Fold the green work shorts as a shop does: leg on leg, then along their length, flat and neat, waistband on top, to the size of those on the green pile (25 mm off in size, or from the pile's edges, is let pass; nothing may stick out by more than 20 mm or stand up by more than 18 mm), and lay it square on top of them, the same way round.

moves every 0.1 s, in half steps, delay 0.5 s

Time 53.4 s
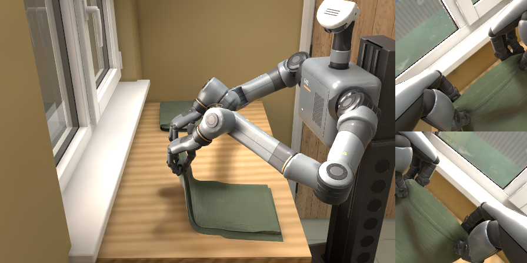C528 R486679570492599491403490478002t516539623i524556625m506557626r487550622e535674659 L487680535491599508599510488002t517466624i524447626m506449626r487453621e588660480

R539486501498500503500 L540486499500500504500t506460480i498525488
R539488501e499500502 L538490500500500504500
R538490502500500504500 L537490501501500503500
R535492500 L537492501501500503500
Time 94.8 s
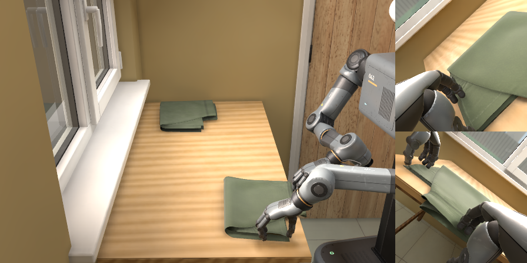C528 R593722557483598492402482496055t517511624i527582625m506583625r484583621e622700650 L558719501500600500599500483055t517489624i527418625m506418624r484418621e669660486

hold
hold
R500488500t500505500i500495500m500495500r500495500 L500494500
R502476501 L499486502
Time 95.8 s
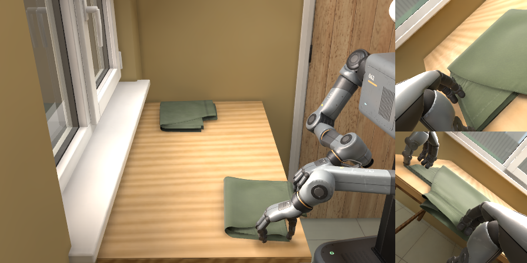C528 R594720557483598492402483496047t517514624i526578625m506578625r485578621e622700649 L557719501500600500599500483055t517489624i527418625m506418624r484418621e669660485

R489470503500500496500t500500501i500501500m500499500r500502500e488488493 L483496513
R476472504501500494500t500497500i500502500m500501500e487488494 L479498515
R459470506501500494500 L480500514
R446470507501500494500 L483500508
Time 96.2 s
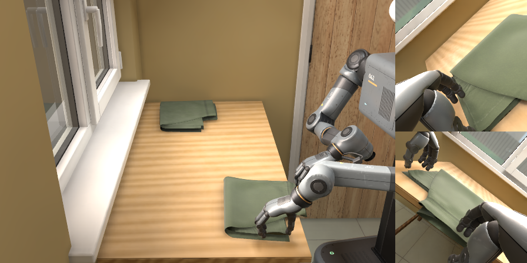C528 R594713557485599493401485496042t517518623i526575624m506577624r485574621e622699647 L556716502500600500599500483055t517489624i527418625m506418624r484418621e668659485

R436472508502500492500 L491502504
R429474508504500490500 L496504500
R427478509504502490500e456464503 L497508498
R425482508502502492500e441450513 L497512498
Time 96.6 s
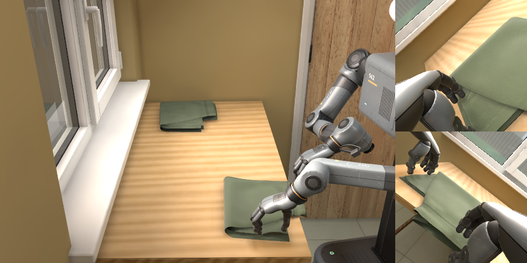C528 R591707557490599493401489496040t517519624i526575624m506575625r485575621e619696646 L553715505500600500599500483055t517489624i527418625m506418624r484418621e664661487

R428490507501500494500e442446518 L498516496
R436494505501500494500e449446518 L499516495
R439496505501500494500e456444515 L500516493
R441498504501500494500e467454508 L500516493
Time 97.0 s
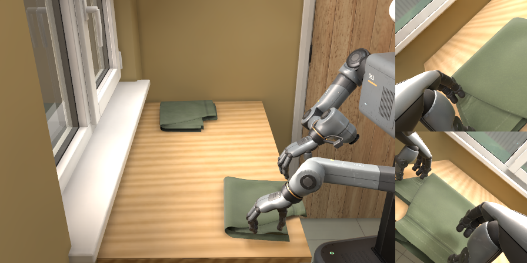C528 R577701559496600495400496496043t517517623i526576624m506576625r485576621e612691645 L551716505500600500599500483055t517489624i527418625m506418624r484418621e663662488

R443500505501500494500e481470500
R444502503501500494500e488478493
R445502502501500494500e490478489 Lt500499500
R448504501500500496500e485470491
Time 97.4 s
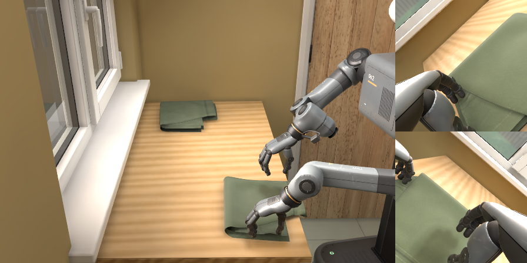C528 R562700561502600497400502496043t517517623i526576624m506576625r485576621e601679649 L550719504500600500599500483055t517489624i527418625m506418624r484418621e662663488

R450506502500500496500e483464494
R450504502500500496500e487470490
R453504500500500496500e493478484
R461506499e496482484
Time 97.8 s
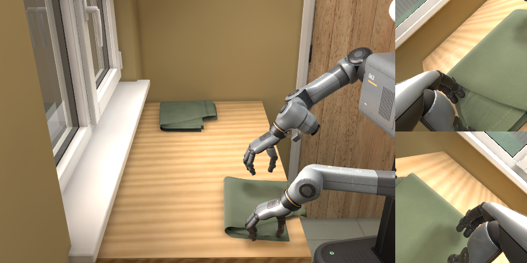C528 R549700561507600499400507496043t517517623i526576624m506576625r485576621e597672647 L550721504500600500599500483055t517490624i527418625m506418624r484418621e662664488

R477504500
R493502500500500500500 Li500499500
hold
hold
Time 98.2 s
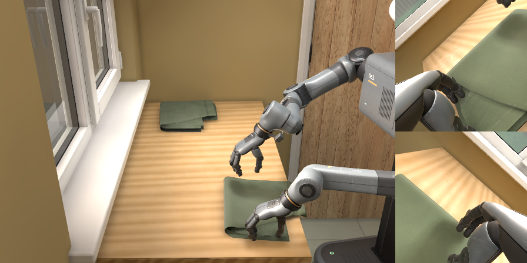C528 R539701562511599500401511496043t517517623i526576624m506576625r485576621e595666645 L550721504500600500599500483055t517489624i527418625m506418624r484418621e662664488

R495502501500502500500 L500488500t500497500i500503500m500503500r500503500
R488504500 L499472502t500495500i500505500m500505500r500505500
R487504499 L495464504501498498500t500495500
R487504499499500497500 L491464506t499500500i500501500m500501500r500504500
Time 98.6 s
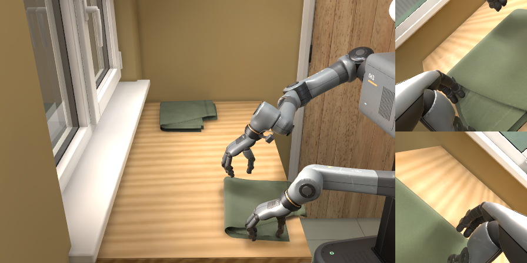C528 R534702562512599500401512496043t517517623i526576624m506576625r485576621e595664644 L550721504500600500599500483055t517489624i527418624m506418624r484418621e662664488

R486504501 L489470510501498498500t501487498i499507499m500503499r500505500
R486506501 L487478511502498497500t500499500i500502500m500502500r500501500
R486508501 L477484514503496495500t501493499i500504500m500503500r500504500
R486508501501502498500 L468486518501494494500t500504501i500499501m500500501r500499500
